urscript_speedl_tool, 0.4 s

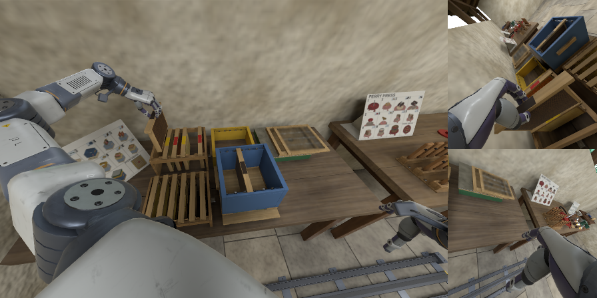R 445 437 130, 0 100 0, 58 0 81, 96, tips 15 -12 123, 24 106 124, 7 107 125, -10 40 66, -22 39 60. L -332 393 606, 7 98 16, -99 9 -11, 19, tips 15 -29 124, 24 -62 126, 6 -63 125, -10 -42 57, -21 -40 52. Base. Head 36 46. Camera 742, 0 72 70, 100 0 0

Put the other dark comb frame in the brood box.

speedl(in_tool([0.000, 0.000, 0.000, 0.00, 0.00, 0.00]), a=5) # right
rq_move(0) # right
set_thumb([0.000, 0.000, 0.000]) # right
set_index([0.000, 0.000, 0.000]) # right
set_middle([0.000, 0.000, 0.000]) # right
set_ring([0.000, 0.000, 0.000]) # right
set_little([0.000, 0.000, 0.000]) # right
speedl(in_tool([0.111, -0.203, -0.024, 0.00, 0.00, 0.00]), a=5) # left
rq_move(245) # left
set_thumb([0.000, 0.000, 0.000]) # left
set_index([0.000, 0.000, 0.000]) # left
set_middle([0.000, 0.000, 0.000]) # left
set_ring([0.000, -0.002, -0.002]) # left
set_little([-0.001, -0.002, -0.001]) # left
set_base([0.000, 0.000, 0.000])
set_head([0.00, 0.00])
